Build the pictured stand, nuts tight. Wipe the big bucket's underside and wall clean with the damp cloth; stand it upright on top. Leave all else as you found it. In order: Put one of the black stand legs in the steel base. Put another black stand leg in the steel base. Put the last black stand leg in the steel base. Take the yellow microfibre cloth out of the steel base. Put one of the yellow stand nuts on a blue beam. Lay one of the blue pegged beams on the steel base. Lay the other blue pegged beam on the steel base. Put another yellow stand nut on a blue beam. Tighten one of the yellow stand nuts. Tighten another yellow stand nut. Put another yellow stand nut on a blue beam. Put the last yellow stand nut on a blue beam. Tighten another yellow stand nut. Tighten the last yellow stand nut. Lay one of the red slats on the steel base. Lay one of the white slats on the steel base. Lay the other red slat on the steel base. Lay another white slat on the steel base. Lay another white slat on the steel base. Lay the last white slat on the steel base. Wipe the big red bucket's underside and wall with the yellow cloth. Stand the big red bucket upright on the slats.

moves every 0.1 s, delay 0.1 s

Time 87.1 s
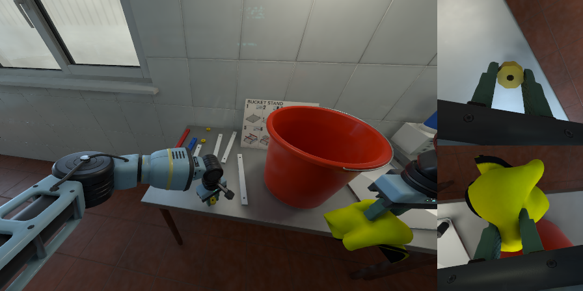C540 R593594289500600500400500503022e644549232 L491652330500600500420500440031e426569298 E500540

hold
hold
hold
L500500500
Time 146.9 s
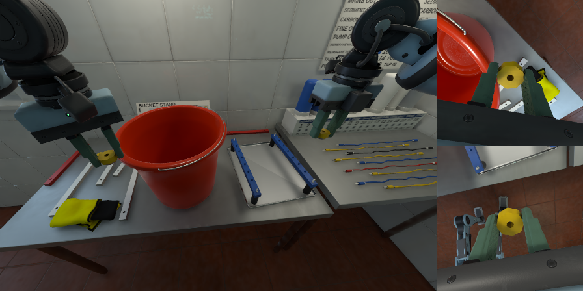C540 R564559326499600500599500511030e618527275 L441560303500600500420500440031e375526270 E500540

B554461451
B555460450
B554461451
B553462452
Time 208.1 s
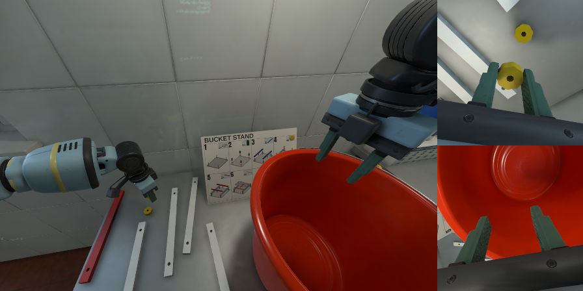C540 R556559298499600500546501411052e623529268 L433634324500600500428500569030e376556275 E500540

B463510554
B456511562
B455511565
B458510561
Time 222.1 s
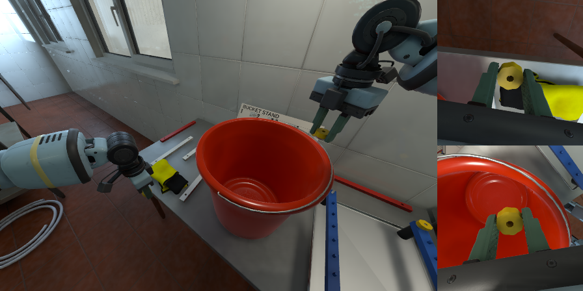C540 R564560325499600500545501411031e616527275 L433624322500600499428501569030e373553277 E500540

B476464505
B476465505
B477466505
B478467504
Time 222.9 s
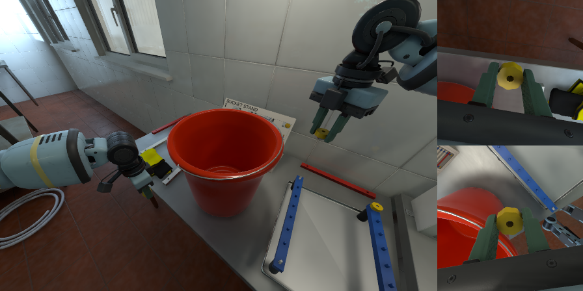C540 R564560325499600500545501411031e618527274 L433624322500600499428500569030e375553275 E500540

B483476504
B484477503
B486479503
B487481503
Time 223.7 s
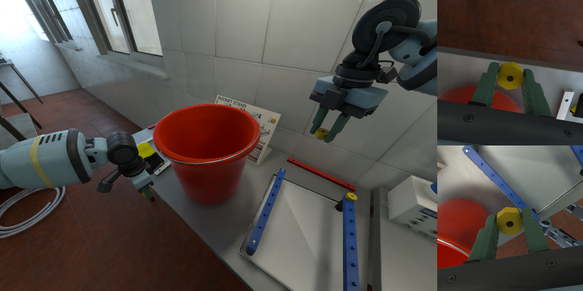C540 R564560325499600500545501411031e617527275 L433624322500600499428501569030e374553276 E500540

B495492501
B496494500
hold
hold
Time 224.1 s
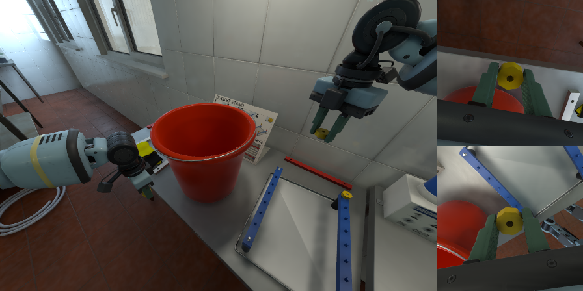C540 R564560325499600500545501411031e618527274 L433624322500600499428500569030e375553275 E500540

hold
hold
hold
hold
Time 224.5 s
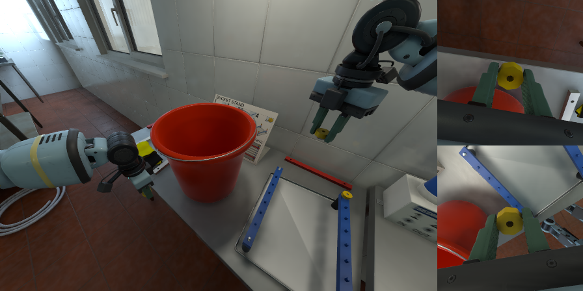C540 R564560325499600500545501411031e618527274 L433624322500600499428501569030e375553275 E500540

L511492488500497500500
L522484476500494500500
L528479469500493500500
L530478467499493500500
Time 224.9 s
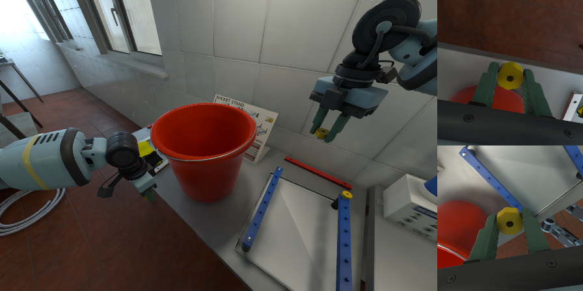C540 R564560325499600500545501411031e618527274 L439620315500600499424500565030e375552275 E500540

L531478467499493500500
L533479467500492500500e515488513
L535481469500492500500e518487516
L538483471499492500500e524489520
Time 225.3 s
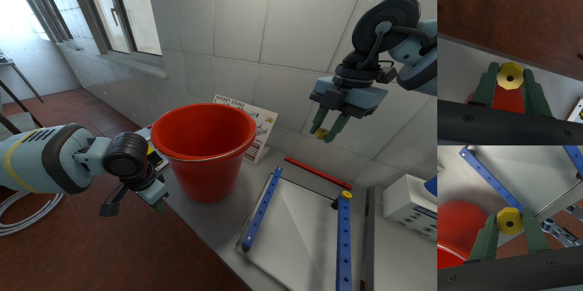C540 R564560325499600500545501411031e618527274 L451611303499600500418500557030e379548279 E500540

L541487473499492500500e533492524
L544490476500492500500e538493525
L547494480500492499500e545495525
L548498484500492499500e548496523
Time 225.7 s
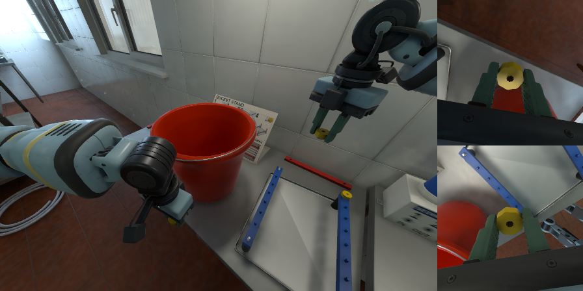C540 R564560325499600500545501411031e618527274 L472604290499600500411499545030e393544289 E500540

L548504489499492499500e549502520
L549508494499491499500e551504516
L547516500500491500500
L545521505501492500500
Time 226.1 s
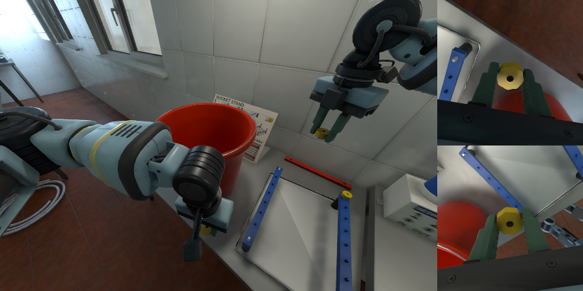C540 R564559325499600500545501411031e618527274 L493607286499600499405500533030e415544298 E500540

L541526510500492499500
L539529514500492499500
L536531517500492499500
L534532518501492500500
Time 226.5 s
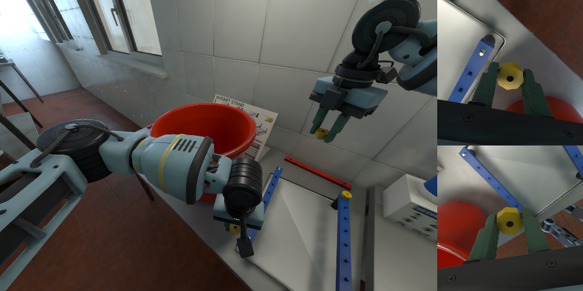C540 R564560325499600500545501411031e618527274 L511619291499600498402500521030e434551301 E500540

L527527516501494500500e528514497
L521521512501495499500
L511512508
hold
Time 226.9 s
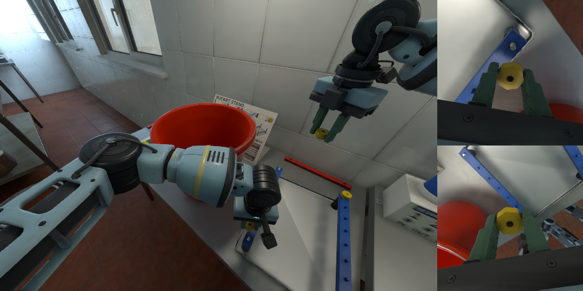C540 R564560325499600500545501411031e618527274 L522629296499600499401500512030e447558300 E500540

hold
hold
hold
L500500500
R500509504500498500500
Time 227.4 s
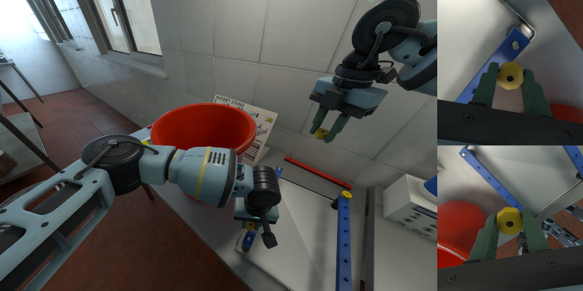C540 R564560325499600500545501411031e618527274 L523630297500600499401500511030e447559300 E500540

R501525512500493500500
R503539519500489500500
R503546522500488500500
R503548523501487500500
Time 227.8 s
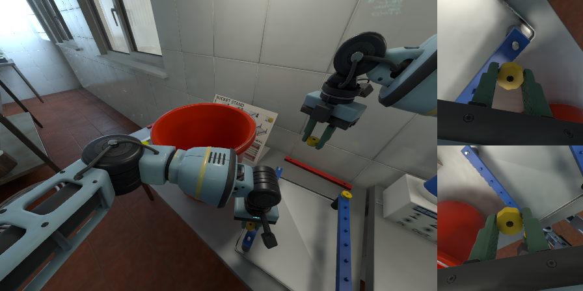C540 R565570330499600500553500415031e618531276 L523630297500600500401500511030e448559300 E500540

R502548523501487500500
R502547523501487500500
R503548524501487500500e491519511
R503548524501487500500e489518511
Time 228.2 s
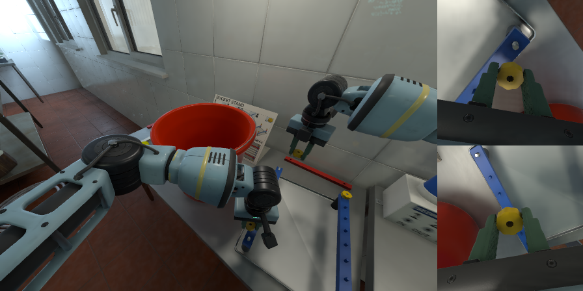C540 R566593342499600500571500429031e615541281 L523630297500600500401500511030e448559300 E500540

R503548523501487500500e487520512
R502546523501487500500
R503548523500487500500
R503544522501488500500
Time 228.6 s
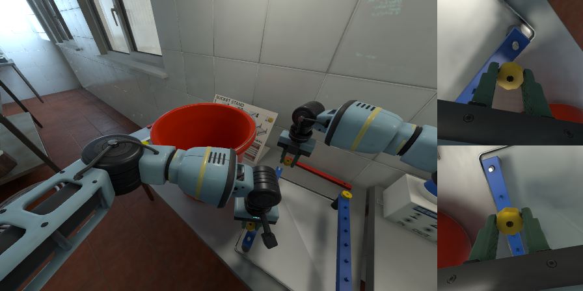C540 R567615352499600500583500445031e609550286 L523630297500600499401500511030e447559300 E500540

R502537518501490500500
R501523512501494500500
R500509505
R500501501
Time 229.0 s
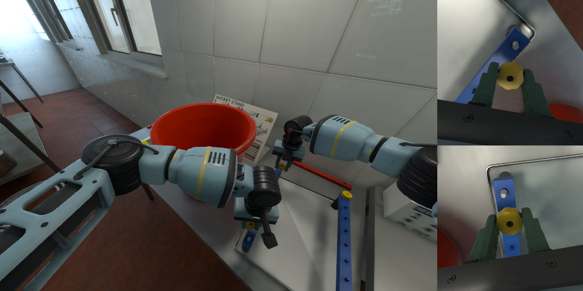C540 R568628358500600500590501456031e602558290 L523630297500600499401500511030e447559300 E500540

hold
hold
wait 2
R500499501
hold
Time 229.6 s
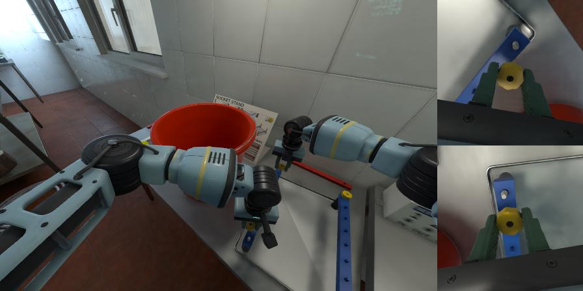C540 R568628359500600501590501455031e602558290 L523630297500600499401500511030e447559300 E500540

R499500501500499500500
hold
R500500500
R501500501 L500500498
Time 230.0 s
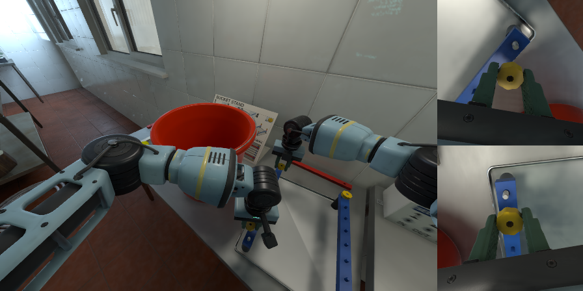C540 R568628359500600501590501456031e601558291 L523630297500600499401500511030e447559300 E500540

R504503509 L498501487
R507506516 L497504478500500501500
R505509512 L498508483
R502512505 L499511493
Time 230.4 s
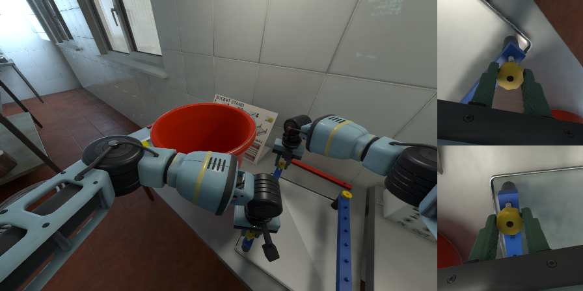C540 R570630363499600500590501456031e598560292 L522631291499600500401499512030e447559300 E500540

R501513501 L500513498
R500511500 L500512499
R500507500 L500507500
hold
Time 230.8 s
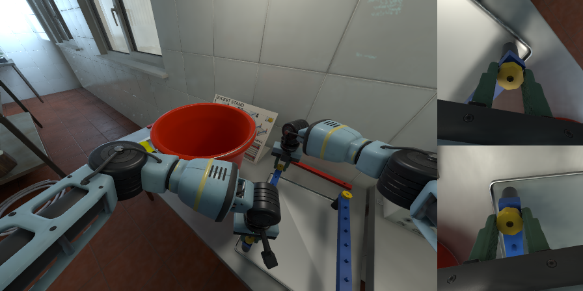C540 R570635364499600500590501456031e596563293 L522636290499600500401499511030e448563299 E500540

hold
R501502500500510500500 L500502500499523500500e501497500
R501502500500520500500 L500502500499545500500
R501502500500524500500 L500501500500553500500e501493501
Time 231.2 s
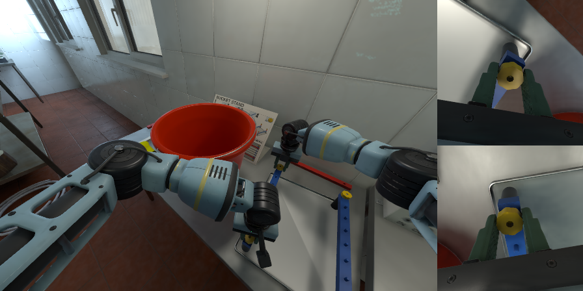C540 R570635364499600500585501447030e596563293 L522636290499600500406499534030e448562299 E500540

R501502500500525500500 L500501500500555500500
R501502500500524500500 L499501500499554500500
R501502500500524500500 L499501500499554500500e500495500
R501502499500524500500 L499501500499554500500
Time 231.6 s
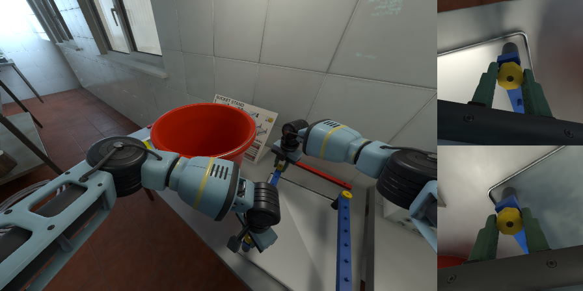C540 R570635364499600501564501423030e596563293 L522636290499600500452500588030e449560299 E500540

R501502499500524500500 L499501500499554500500
R501502499500524499500 L499501500499553500500e501495501
R501502499500524500500 L499501500499553500500
R501502499500524500500 L499501501499553500500
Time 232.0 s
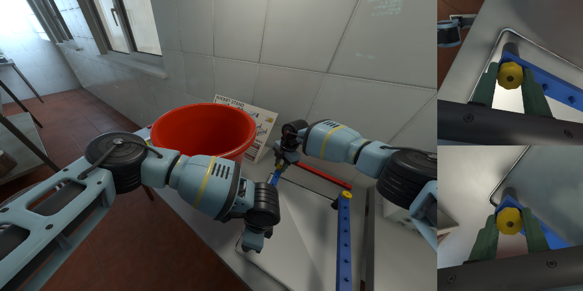C540 R570635364500600501533501406030e596563293 L522636290499600500531500595030e449557300 E500540

R501502499499524500500 L499501501499554500500e501497500
R501502499499524500500 L499501501499554500500
R501502498500524500500 L499501501500554500500
R501502498499525500500e500497500 L499501501500554500500e502497500
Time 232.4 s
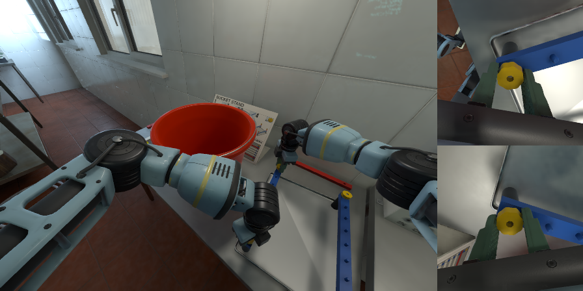C540 R570635364499600501498501400030e596563293 L522636290500600499590501543030e450556300 E500540

R501502498499525500500 L500501501500554500500
R501502498499524500500 L500501501500553500500
R501502498499524500500 L500501501500553500500e502497500
R501502498499524500500 L500501501500554500500
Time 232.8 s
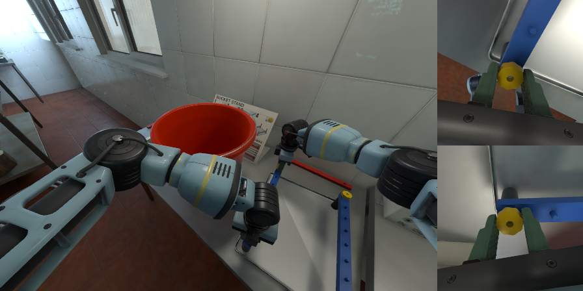C540 R570635364500600501458501409030e596562293 L522636290500600499589500454030e450555300 E500540

R500502498499524500500 L500501501500554500500
R500502498499524500500 L500501501500554500500e501498500
R500502498499522500510 L500501501500550500510
R500502498499515500500 L501501501500532500500
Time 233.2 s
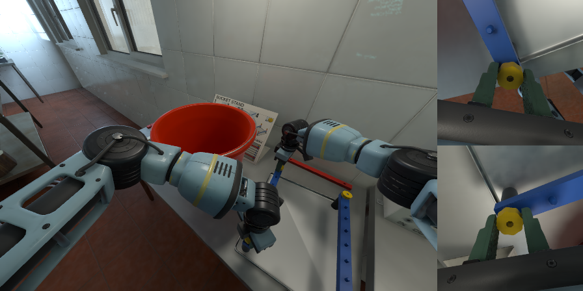C540 R570635364500600501429501430030e596562293 L522636290499600499528500404030e451554299 E500540

R500501498499507500500 L501501501500513500500
hold
hold
hold
hold
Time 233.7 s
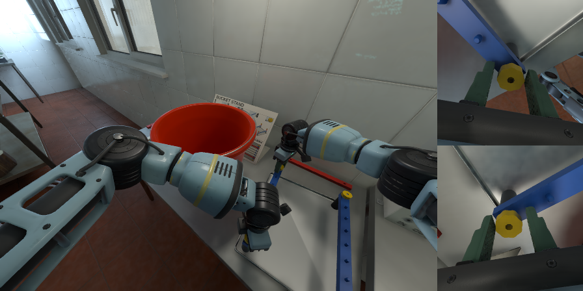C540 R570635363500600500422500437040e596562293 L522636290499600500508500400040e451554299 E500540

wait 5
R500500500500477500500 L499500500500477500500e500498500
R500500500500455500500 L499499500500455500500
R500500500500447501500 L500499500500448500500
R501500501500446501500 L500500500500447500500e500502500
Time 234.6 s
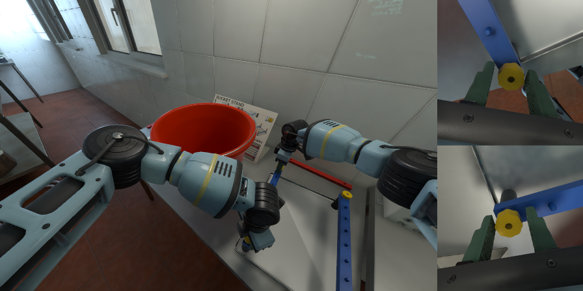C540 R570635364500600500440500420040e595562293 L521636290499600499531500405040e450554299 E500540

R501499501501446500500 L500499500500447500500
R500499500501446500500 L500499499500447500500
R500500500500446500500 L500500499500447501500e500501500
R501500501500445500500 L500500500500447501500
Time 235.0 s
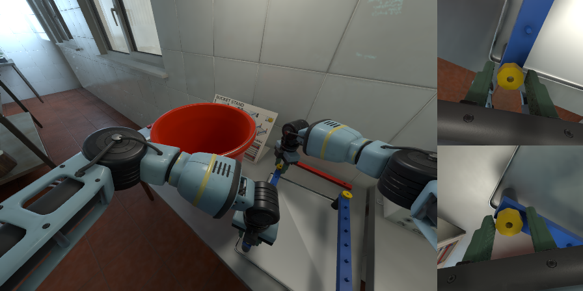C540 R570635364500600501526501404040e596562293 L521635290500600499594500466040e450555300 E500540

R501500501500446500500 L500500501500447500500
R501500500500446500500 L500500500500447500500e499501500
R499500499500447500500 L500500500500448500500
R500500500500447500500 L500500500500447500500
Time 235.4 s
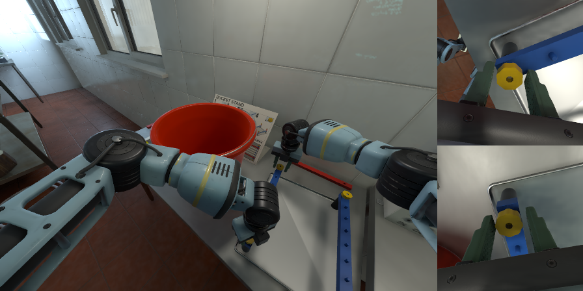C540 R571635364500600500584500446040e595563293 L521635290499600499593501536040e450556299 E500540

R500500500500446500500 L500500500500447501500e499503500
R500500500500446500500 L500500500500448501500
R500500500500446501500 L500500500500447500500
R500500500500446501500 L500500500500446500500e499502500
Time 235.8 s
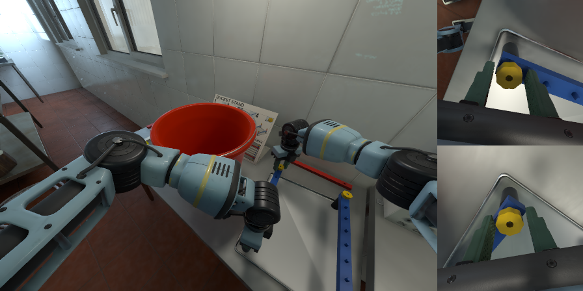C540 R571635364500600500594500534040e596563293 L522635290499600499530501595040e449557299 E500540

R500500500500446500500 L500500500500447500500
R500500500500446500500 L500500500500448500500
R500500500500446500500e500497500 L500500500500447501500e499504499
R500500500500446500500 L500500500500447501500
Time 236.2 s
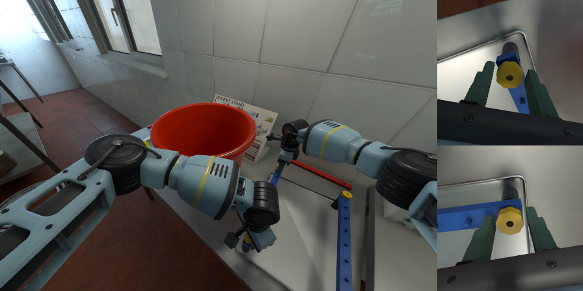C540 R571635364500600500547500588040e596563293 L522635290500600499460501592040e448559299 E500540

R500499500500446501500 L500500500500447500500
R500501500500446501500 L500501500500447500500e498504500
R500500500500447500500 L500500500500447500500
R500500500500446500500 L500500500500446500500
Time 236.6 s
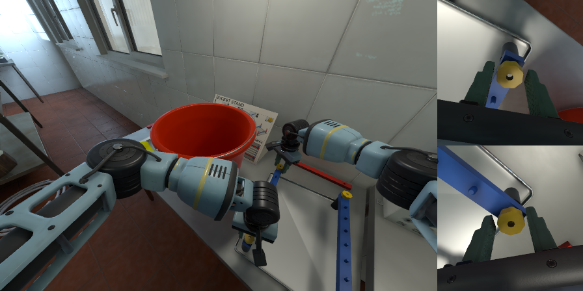C540 R571635364499600500458499591040e596563293 L522636290499600499403500525040e448561299 E500540

R500500500500446500500 L499500500500447501500e499505499
R500500500500446500500 L500500500500447501500
R500500500500446500500 L501500499501447500500
R500501500500449500481 L500501500501451500481e499505500
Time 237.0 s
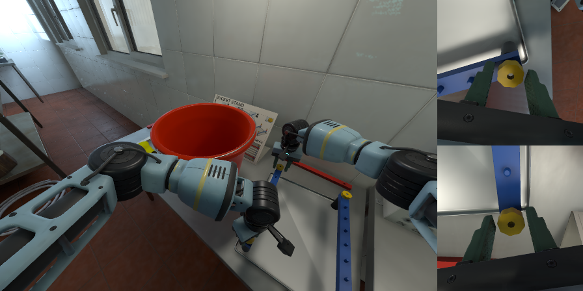C540 R571635364500600500405500531040e595563293 L522636290499600499415499447040e448564299 E500540

R500500500500467500500 L500500500500468500500
R500499500500488500500 L500500500500488500500
hold
hold
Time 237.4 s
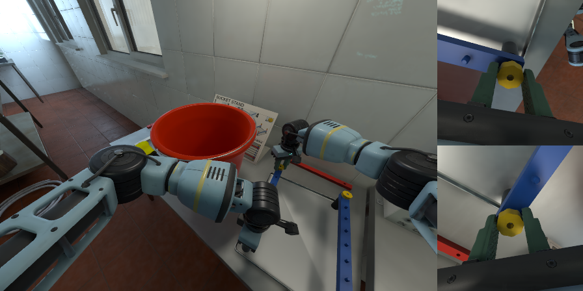C540 R571635364500600500402500482031e596563293 L522635290499600499450499413031e447565299 E500540

hold
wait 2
R500500500500523500500 L500500500500522500500
R500500500500546500500 L500500500500545500500e501493501
R501500500500554500500 L500500500500553500500
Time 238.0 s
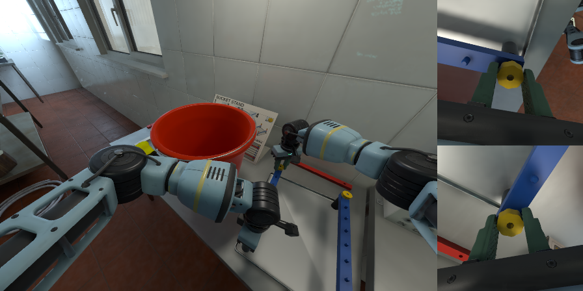C540 R570635364500600500401500485031e596563293 L521635290499600499447499415031e447565299 E500540

R501500500500554500500 L500500500500553500500
R501500500500554500500e500497500 L500500500499553500500e501493501
R501500500500554500500 L500500500499554500500
R501500500500554500500 L500500500500553500500
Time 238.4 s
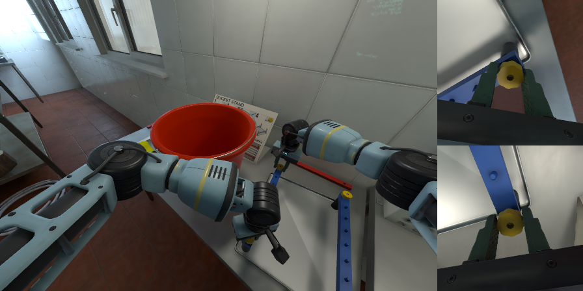C540 R570635364500600501428499570031e596563293 L522636290499600499401499489031e448562299 E500540

R501500500500555500500 L499500500500553500500e501494501
R501500500500554500500 L499500500499552500500
R501500499500554500500 L499500500499554500500
R501500499499554500500 L499500500500554500500e500494500
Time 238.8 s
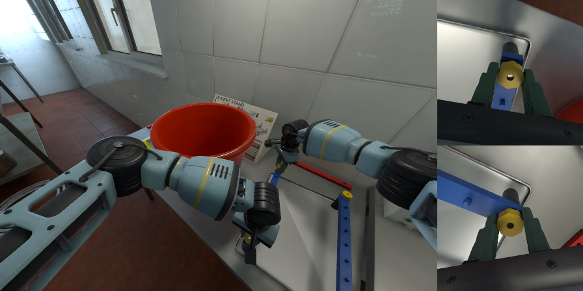C540 R570635364499600501502499600031e596563293 L522635290499600499423500564031e449560299 E500540

R501500499499555500500 L499500500500553499500
R501500499500554500500 L499500500499552500500
R501500499499554500500 L499500501499553500500e501495500
R501500499499554500500 L499500501500553500500
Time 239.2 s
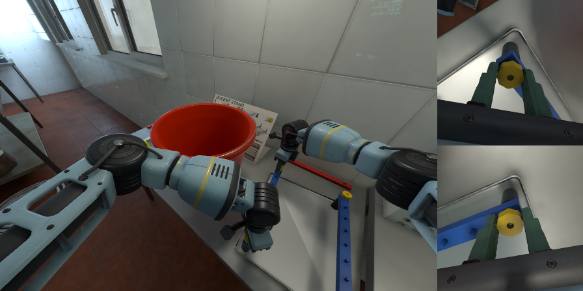C540 R570635364499600501568500573031e595563293 L522636290499600500484500599031e449558299 E500540

R501500499499554500500 L499500501500553500500
R501500499499554500500 L499500501500553500500
R501500499499555500500 L499500501500553500500e501495501
R501500499499555500500e500496501 L499500501500553500500
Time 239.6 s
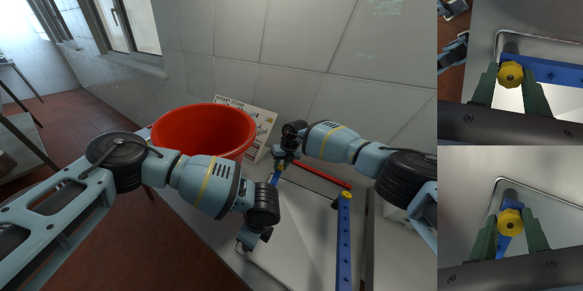C540 R570635364500600501600501490031e595563293 L522636290499600499568501574031e450557299 E500540

R500500499499554500500 L499500502500553500500
R500500499500554500500 L499500502500554500500
R500500499500554500500 L499500502500553500500e501497500
R500500499499554500500 L500500502500553500500
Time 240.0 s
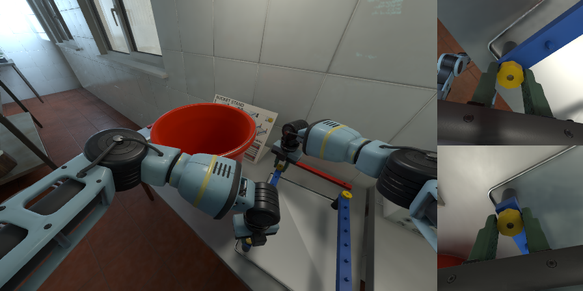C540 R571635364500600501560501420031e595562293 L522636290499600499600501501031e450556300 E500540

R500500499499554500500 L500500502500553500500
R500500499499554500500 L500500502500553500500e501497500
R500500499499555500500 L500500501500554499500
R500500499499555500500 L500500501500554499500
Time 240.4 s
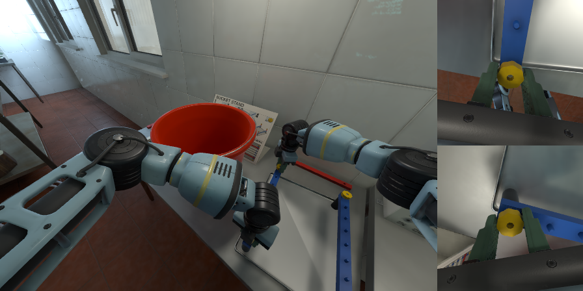C540 R571635364500600501482501402031e596562293 L521636290499600499570500429031e451554299 E500540

R500500499499550500510 L501500501500549500510e501497500
R500500500500532500509 L501500501500531500509
R500499500500513500500 L501500501499512499500
hold
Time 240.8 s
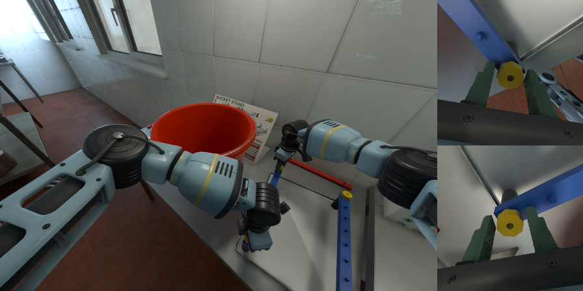C540 R571635364500600501424501435041e596562293 L522636290499600500510500401041e451553299 E500540

L500500500500500500500
hold
hold
hold
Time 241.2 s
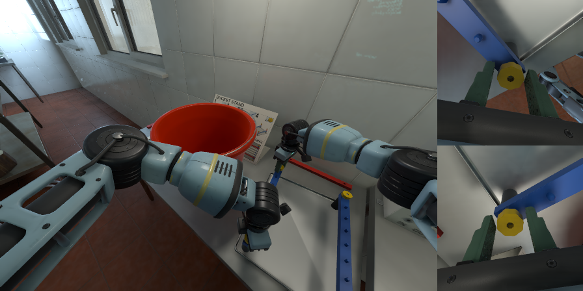C540 R571635364500600501422500437040e596562293 L522636290499600499508499400040e451553299 E500540

hold
R500501500500477500500 L499500500500478500500
R501500501500454500500 L500500500500455500500e499500500
R501500501500447500500 L500500500500448500500
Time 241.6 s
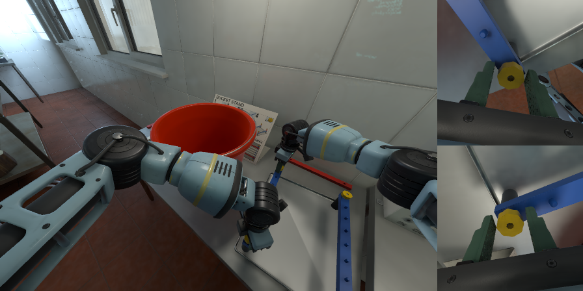C540 R571635364500600501432500427040e596562293 L522636290499600499521499402040e450554299 E500540

R500500500500446500500 L500500500500447500500
R500501500500446500500 L500500500500447500500e500502500
R500499500500447500500 L500499500500447501500
R500499500500446500500 L500500500500447501500
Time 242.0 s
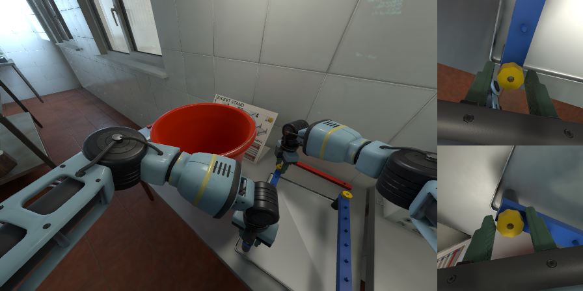C540 R571635364500600501517501401040e595563293 L522636290500600499590500457040e450555300 E500540

R500500500500446500500 L500500500500447500500e500501500
R500500500500445500500 L500500500500446500500
R500500500500446500500 L500500500500448501500
R500500500500446500500 L500500500500448501500e500502500
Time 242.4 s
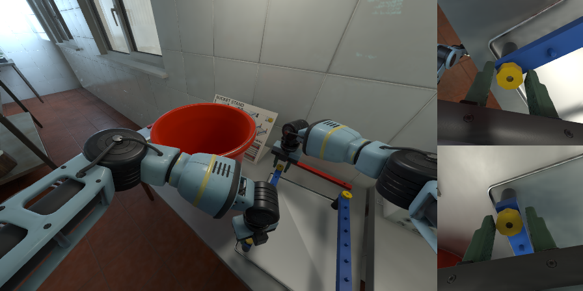C540 R571635364500600500584500446040e595563293 L522636290499600499593501536040e450555300 E500540

R500500500500446501500 L500500500501447500500
R500500500500446501500 L500500500501446500500
R500500500500447500500 L500500500500447500500e499503500
R500500500500447500500 L500500500500448500500
